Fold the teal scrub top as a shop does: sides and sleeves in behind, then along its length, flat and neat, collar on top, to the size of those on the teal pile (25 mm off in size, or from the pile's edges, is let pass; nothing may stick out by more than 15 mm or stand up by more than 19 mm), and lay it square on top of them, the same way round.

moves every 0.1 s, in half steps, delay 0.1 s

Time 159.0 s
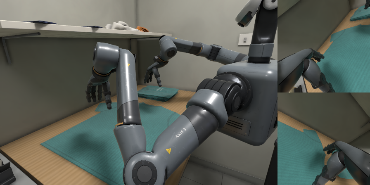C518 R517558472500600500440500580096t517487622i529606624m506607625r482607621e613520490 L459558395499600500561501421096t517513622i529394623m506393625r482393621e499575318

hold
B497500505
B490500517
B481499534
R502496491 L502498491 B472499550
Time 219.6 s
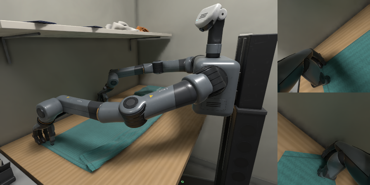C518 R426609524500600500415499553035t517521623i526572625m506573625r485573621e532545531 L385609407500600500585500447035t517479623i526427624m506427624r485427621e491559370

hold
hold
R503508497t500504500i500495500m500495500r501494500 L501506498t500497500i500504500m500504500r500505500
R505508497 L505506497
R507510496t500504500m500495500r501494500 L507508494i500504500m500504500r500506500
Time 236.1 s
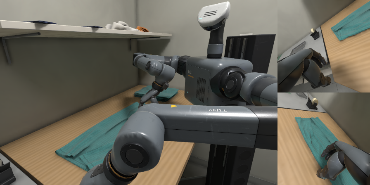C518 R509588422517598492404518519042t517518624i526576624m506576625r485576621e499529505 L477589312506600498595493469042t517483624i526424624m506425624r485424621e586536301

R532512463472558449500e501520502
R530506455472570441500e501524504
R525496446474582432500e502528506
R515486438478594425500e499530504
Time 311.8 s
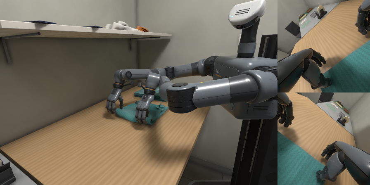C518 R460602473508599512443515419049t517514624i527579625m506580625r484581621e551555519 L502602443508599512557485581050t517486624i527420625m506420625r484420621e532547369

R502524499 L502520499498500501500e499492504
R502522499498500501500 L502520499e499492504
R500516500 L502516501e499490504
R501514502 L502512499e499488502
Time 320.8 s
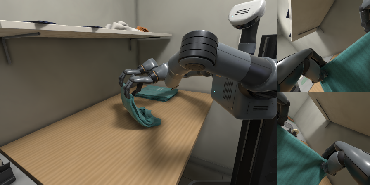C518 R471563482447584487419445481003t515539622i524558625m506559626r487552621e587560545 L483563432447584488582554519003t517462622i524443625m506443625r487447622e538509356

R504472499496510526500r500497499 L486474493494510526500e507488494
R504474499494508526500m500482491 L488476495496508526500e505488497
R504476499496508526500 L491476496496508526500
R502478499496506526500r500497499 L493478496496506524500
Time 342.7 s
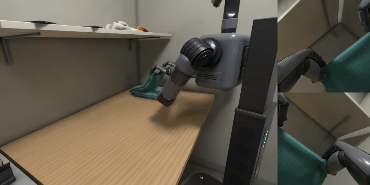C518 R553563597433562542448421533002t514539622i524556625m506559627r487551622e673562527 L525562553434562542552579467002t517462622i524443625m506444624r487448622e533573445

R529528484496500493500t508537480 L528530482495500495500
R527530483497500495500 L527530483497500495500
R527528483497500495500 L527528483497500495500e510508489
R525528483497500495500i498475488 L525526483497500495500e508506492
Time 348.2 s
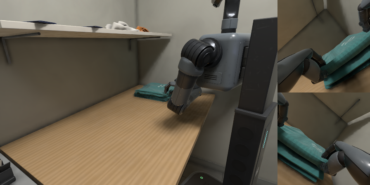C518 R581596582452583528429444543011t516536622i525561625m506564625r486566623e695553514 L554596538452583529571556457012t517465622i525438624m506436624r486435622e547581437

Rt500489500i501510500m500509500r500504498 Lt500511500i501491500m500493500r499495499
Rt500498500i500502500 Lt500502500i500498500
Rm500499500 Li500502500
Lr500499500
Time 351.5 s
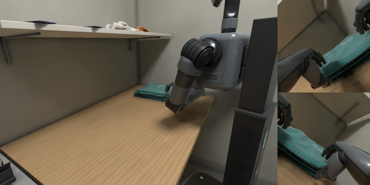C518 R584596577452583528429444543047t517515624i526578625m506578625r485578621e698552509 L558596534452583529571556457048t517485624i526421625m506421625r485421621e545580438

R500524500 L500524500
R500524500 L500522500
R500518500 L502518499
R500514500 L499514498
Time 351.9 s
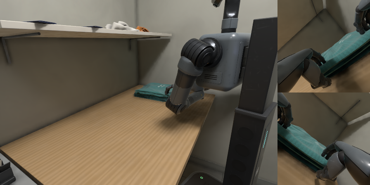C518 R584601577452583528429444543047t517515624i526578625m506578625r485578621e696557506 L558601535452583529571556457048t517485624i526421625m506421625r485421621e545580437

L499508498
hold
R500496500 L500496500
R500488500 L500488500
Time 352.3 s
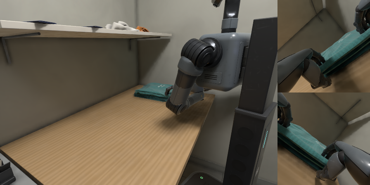C518 R584602577452583528429444543047t517515624i526578625m506578625r485578621e695559505 L558602534452583529571556457048t517485624i526421625m506421625r485421621e545581437

R499478498 L500478500m500501500
R501472498 L502470499
R505468497 L506466498e497496511
R507466496 L507466496
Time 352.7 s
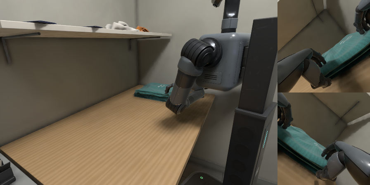C518 R584597577452583528429444543047t517515624i526578625m506578625r485578621e697555507 L558597534452583529571556457048t517485624i526421625m506422625r485421621e545580437

R509466494 L509468494
R513470493 L513470493
R514476492 L514474492
R511480493 L513480493
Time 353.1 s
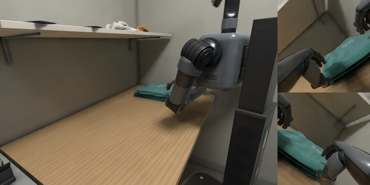C518 R586591576452583528429444543047t517515624i526578625m506578625r485578621e701548509 L560591533452583529571556457048t517485624i526421625m506422625r485421621e545580439

R505488497 L505488495
hold
hold
hold
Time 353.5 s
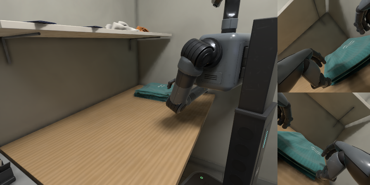C518 R588588575452583528429444543047t517515624i526578625m506578625r485578621e703545508 L561588532452583529571556457048t517485624i526421625m506422625r485421621e546580439

hold
L502500499
hold
L500500500
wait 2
Re496512493
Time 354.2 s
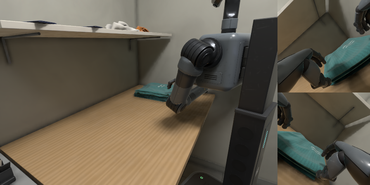C518 R588589575452583528429444543047t517515624i526578625m506578625r485578621e703545508 L562588532452583529571556457048t517485624i526421625m506422625r485421621e546580439

Re494522483
Re488538478
R499500496502500499500e501494504
Re502482516
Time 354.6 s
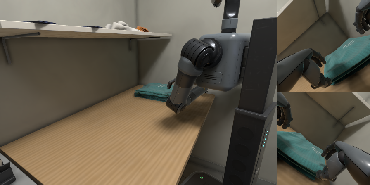C518 R587588575452583528429444543047t517515624i526578625m506578625r485578621e702548506 L562588532452583529571556457048t517485624i526421625m506422625r485421621e546580439

R500502500e488528487
R502502501e495512495
R501498502500500500500e500500500
Re502492506
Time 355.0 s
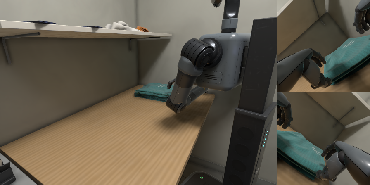C518 R588588575451583529429443542047t517515624i526578625m506578625r485578621e703547507 L562589532452583529571556457048t517485624i526421625m506422625r485421621e546580439

Re501494504
Re501498502
Re499498504
Re498504501
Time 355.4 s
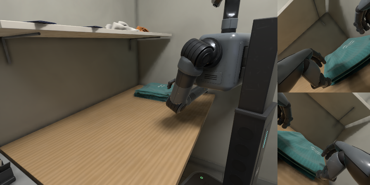C518 R588588575452583529429444543047t517515624i526578625m506578625r485578621e703545508 L562589532452583529571556457048t517485624i526421625m506422625r485421621e546580439

Re495520487
Re475578444
Re429646393
Re370672364
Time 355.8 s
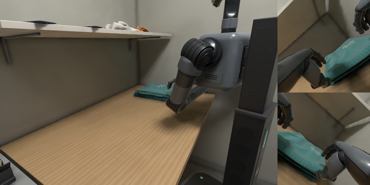C518 R587588575452582529429443542047t517515624i526578625m506578625r485578621e700553503 L562588532452583529571556457048t517485624i526421625m506422625r485421621e546580439

Re375620400
hold
hold
hold
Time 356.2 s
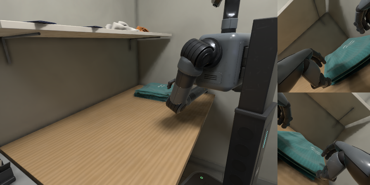C518 R587588575452583529429444542047t517515624i526578625m506578625r485578621e679577483 L561588532452583529571556457048t517485624i526421625m506422625r485421621e546580439

hold
R499492498e500492500 L499492498e502492501
R499480498e500480500 L498480499e502480501
R500468500e500468500 L500468500e501468502
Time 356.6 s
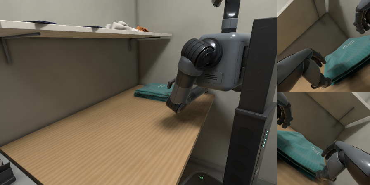C518 R588588575452583529429444542047t517515624i526578625m506578625r485578621e680577484 L562588532452583529571556457048t517485624i526421625m506422625r485421621e546579439

R500458500e501460502 L502458499e501460502
R500448500e501456504 L500448500e501456504
R499448498e501456502 L500450500e501456504
R499454498e500458500 L500456500e502458501
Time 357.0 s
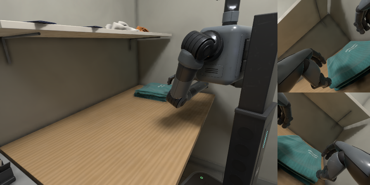C518 R588579575452583529429444543047t517515624i526578625m506578625r485578621e680569484 L562579532452583529571556457048t517485624i526421625m506422625r485421621e546571439

R500458500e500458500 L500460500e502458499
R500460500e500458500 L500460500e500458500
R500458500e500458500 L500458500e500458500
R500458500e500458500 L499458498e500458500
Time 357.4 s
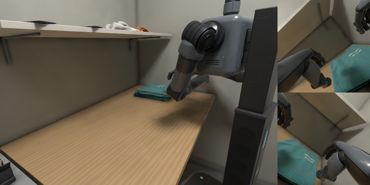C518 R588569575452583529429444542047t517515624i526578625m506578625r485578621e680559484 L562569532452583529571556457048t517485624i526421625m506422625r485421621e546562440

R500456500e501458502 L499456498e501458502
R500458500e501460502 L500458500e501458502
R500460500e500460500 L500460500e502460501
R500462500e499460498 L500462500e502460499
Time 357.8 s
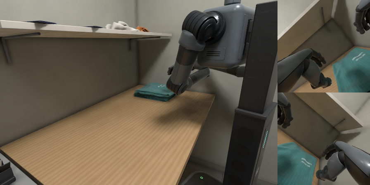C518 R588560575452583529429444542047t517515624i526578625m506578625r485578621e680550484 L562560532452583529571556457048t517485624i526421625m506422625r485421621e546553440

R500460500e500460500 L500460500e500458500
R500460500e500460500 L500460500e501458502
R500466500e498460499 L500466500e500460500
R499478498e497466495 L500478500e501466498
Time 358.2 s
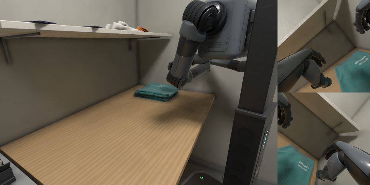C518 R588551575452583529429444542047t517515624i526578625m506578625r485578621e680542484 L562551532452583529571556457048t517485624i526421625m506422625r485421621e546544440

R499490498
hold
hold
hold
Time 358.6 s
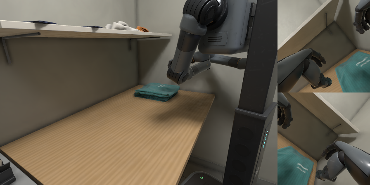C518 R588549575452583529429444542047t517515624i526578625m506578625r485578621e680537483 L562549532452583529571556457048t517485624i526421625m506422625r485421621e546540439

hold
R491504504499500496500t500498500i500503500m500503500r500503500 L493502504499500498500t500502500i500497500m500497500r500497500
R482508511497500495500t500492500i501508500m500508500r499508500 L484506508497502495500t500507500i501493500m500492500r499492500
R477512514497500495500 L476512512496502493500
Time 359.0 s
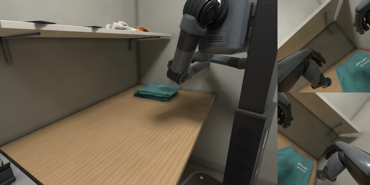C518 R586549575453584528428445543049t517514624i527580625m506580625r484580621e680537484 L561549533453583529571555457050t517486624i527420625m506420625r484420621e546540439

R475514515496498493500 L475514515496502493500
R473516515496498493500 L473516515494504493500
R471516516496498493500 L472516518494506493500i500499500
R468518519496498491500 L470516518496504491500
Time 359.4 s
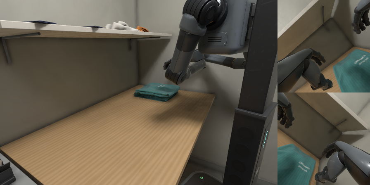C518 R581553579457587525425450544062t517507624i527586625m506586625r484586621e676538491 L555553536458587526573549452061t517492624i527415625m506414625r484414621e544540438

R466518519493498489500 L468520519496504491500
R464520520493498489500 L466522519494506491500
R462522522495498489500 L466522521494506491500
R462524522495498489500 L466522521495504489500e482494503
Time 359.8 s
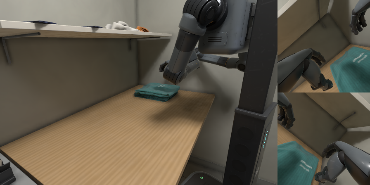C518 R574557583464591520421458545063t517507624i527586625m506586625r484586621e671539500 L549557540465591524574542448062t517493624i527414625m506414625r484414621e541540438

R462524520493498489500 L464524522493504489500
R462524522493498489500 L462526522493506489500
R460526523495498489500 L462526522493506489500
R460528523495498489500 L462526522493506489500
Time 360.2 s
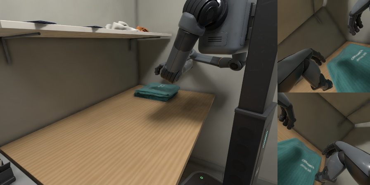C518 R566563588471595515417467545063t517507624i527586625m506586625r484586621e663539509 L541563545474594520575533443062t517493624i527414625m506414625r484414621e538538438

R460530521495496489500 L464528522493506489500
R460528521495496489500 L464530522491506490500
R459530523495496487500 L463530524491506490500
R457530524495496487500 L463530524493506489500
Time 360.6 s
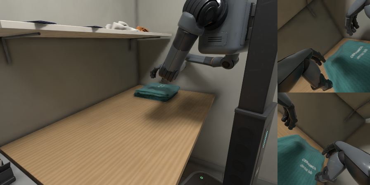C518 R557570593479597510413477544063t517507624i527586625m506586625r484586621e654537518 L533569550482597514575523438062t517493624i527414625m506414625r484414621e535537440

R457532524495496487500 L461532525493508487500
R457532524495496487500 L461532525491508488500e482482519
R457532524495496487500 L462532522491506490500
R460532523495496487500 L464530522491506490500
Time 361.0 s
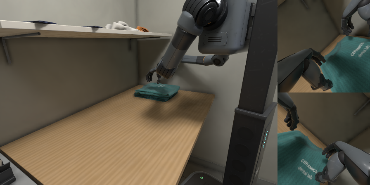C518 R548577598489599505410488542063t517507624i527586625m506586625r484586621e641533526 L526576555491599509572513432062t517493624i527414625m506414625r484414621e533534444

R466532519495496489500 L468530521491506490500
R472530518497496490500 L473530517494506493500
R476530512498498492500 L481530513495504495500
R485528506498498494500 L488528509497502497500
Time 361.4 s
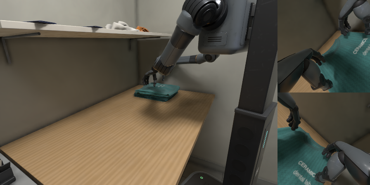C518 R541584602497600501408497540063t517507624i527586625m506586625r484586621e628526532 L519584559497600502570504429062t517493624i527414625m506414625r484414621e531530449

R493526504 L491526504499500496500
R495526503499500498500 L495526503499500498500
R496526501 L497524503498500499500
R498522501 L499522502
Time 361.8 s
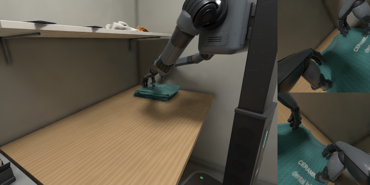C518 R539590603500600500408500539063t517507624i527586625m506586625r484586621e622522534 L518590561499600501570501428062t517493624i527414625m506414625r484414621e533528452

R498518499 L498520501
R498514499 L500516500
R499514498499500498500 L500512500
R499510498 L501510502
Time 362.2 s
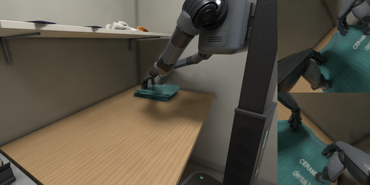C518 R539594603500600500408500539063t517507624i527586625m506586625r484586621e619521534 L517594561500600500570500428062t517493624i527414625m506414625r484414621e534528454

R499508498 L502508501
R500506500 L500506500
R500506500 L500506500
R498504499 L501504502
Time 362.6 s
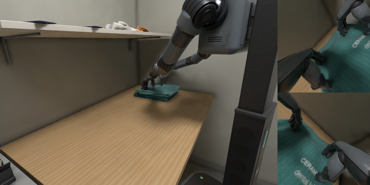C518 R539596603500600499408501539063t517507624i527586625m506586625r484586621e618521534 L517595561500600500570500428062t517493624i527414625m506414625r484414621e535528455

hold
hold
L502502499
hold
hold
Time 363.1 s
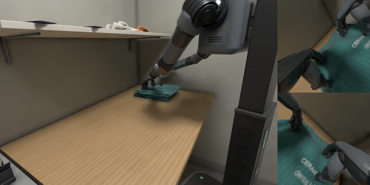C518 R539596602500600499408501539063t517507624i527586625m506586625r484586621e617520534 L518596562500600500570500428062t517493624i527414625m506414625r484414621e535527455

R500504500 L500502500
R499506498 L500506500
hold
hold
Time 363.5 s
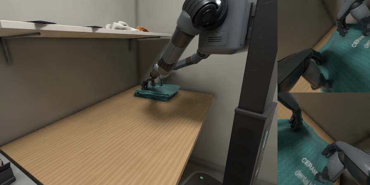C518 R539597602500600499408501539063t517507624i527586625m506586625r484586621e617520534 L518597562500600500570500428062t517492624i527414625m506414625r484414621e536527456

hold
R500504500 L500502500t499500500e494496502
R500506500 L500506500e493494504
hold
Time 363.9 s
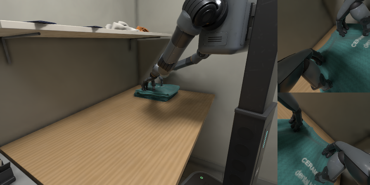C518 R539597602500600499408501539063t517507624i527586625m506586625r484586621e617520534 L518597562500600500570500428062t517492624i527414625m506414625r484414621e535527456

R499502498
hold
hold
Lt501500500
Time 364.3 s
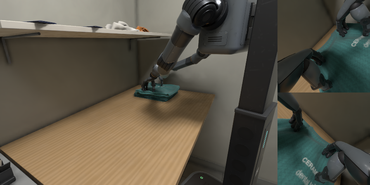C518 R539598602500600500408501539063t517507624i527586625m506586625r484586621e616520534 L518597562500600500570500428062t516493624i527414625m506414625r484414621e535526456

hold
R500502500t499500500 Lt501501500
R499504498
R499506498
hold
R500502500500500500500m500500499
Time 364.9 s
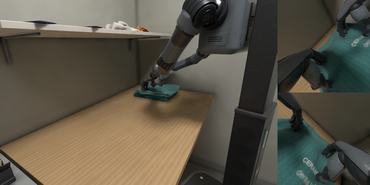C518 R539598602500600500408500539063t516507624i527586625m506586625r484586621e616520534 L518597562500600500570500428063t517493624i527414625m506414625r484414621e535526456

Rt501501500
hold
Lm500499500
Lt500500499
Rm500500501
R500500500 L500500500
R500498500m500499501 L501496502
R499494498 L500494500
R499490498i500499499 L500492500t499500501i500501500
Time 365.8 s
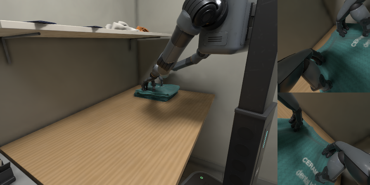C518 R539598602500600500408500539062t517507624i527586625m506586625r484586621e616520534 L518597562500600500570500428063t517493623i527414625m506413625r484414621e535526456

R500486500 L500488500t500500501m500501500
R501482502 L500484500i500501500
R501478502i500501501 L500480500i500499500
R500476500i500501501m500501500 L500478500i500499500
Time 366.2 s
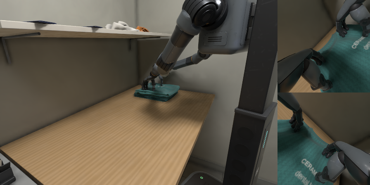C518 R539595602500600500408500539061t517508624i527585624m506586625r484586621e618521534 L518595562500600500570500428063t517493624i527414625m506414625r484414621e534527455

R503472497 L502474499
R509470496501502502500 L505472495500498500500
R517464495 L512466489502496501500
R525462492501502504500 L517460485503494503500
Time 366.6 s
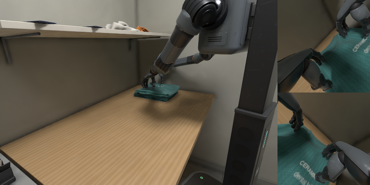C518 R539589602500600500408500540062t517508624i527586625m506586625r484586621e623523534 L518589561500600500570500429063t517493624i527414625m506414625r484414621e532527454

R530458488502504506500 L522458482503492505500
R536460487502504506500 L524460481503492505500
R536462487503504505500 L526464481503494505500e495510483
R533466483502504508500e546522478 L528466480505494505500
